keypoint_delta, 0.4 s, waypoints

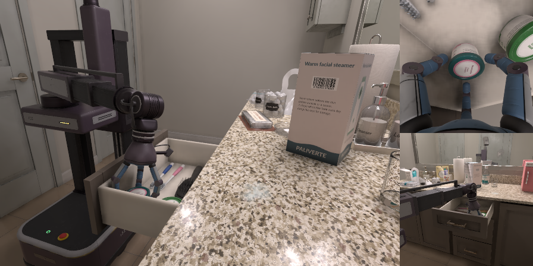R -169 368 539, -12 97 -21, 17 -19 -97, 78, tips 0 -47 146, 41 23 146, -41 24 146. Camera 421, 1 33 95, 100 -2 0

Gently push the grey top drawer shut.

R501392500498501504500499496t500500500i500500500m500500500
